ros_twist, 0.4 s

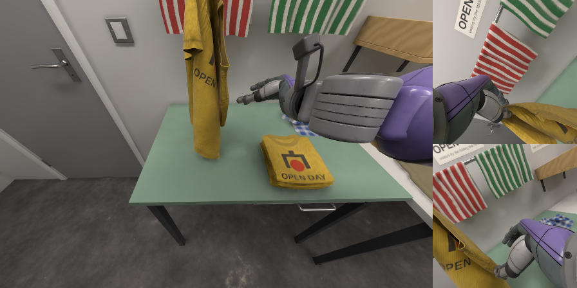R 537 -84 1064, 56 69 -47, 78 -62 1, 52, tips 15 14 124, 21 80 125, 4 82 125, -13 82 122. L 608 33 1273, 18 47 -86, -98 -2 -21, 0, tips 16 -38 125, 22 -50 125, 7 -51 126, -12 -47 122. Base. Head 0 45. Camera 189 0 1234, 71 0 -71, 0 -100 0

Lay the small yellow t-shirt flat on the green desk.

right_twist: {linear: {x: 0.013, y: 0.052, z: -0.007}, angular: {x: 0.15, y: -0.11, z: -0.26}}
right_gripper: {position: 0.052}
right_thumb: {thumb_x: 0.000, thumb_y: 0.000, thumb_z: 0.000}
right_index: {index_x: 0.000, index_y: 0.002, index_z: 0.000}
right_middle: {middle_x: 0.000, middle_y: -0.003, middle_z: 0.000}
right_ring: {ring_x: 0.000, ring_y: 0.000, ring_z: 0.000}
left_twist: {linear: {x: 0.000, y: 0.000, z: 0.000}, angular: {x: 0.00, y: 0.00, z: 0.00}}
left_gripper: {position: 0.000}
left_thumb: {thumb_x: 0.000, thumb_y: 0.000, thumb_z: 0.000}
left_index: {index_x: 0.000, index_y: 0.000, index_z: 0.000}
left_middle: {middle_x: 0.000, middle_y: 0.000, middle_z: 0.000}
left_ring: {ring_x: 0.000, ring_y: 0.000, ring_z: 0.000}
cmd_vel: {linear: {x: 0.000, y: 0.000}, angular: {z: 0.000}}
head: {pan: 0.00, tilt: 0.00}
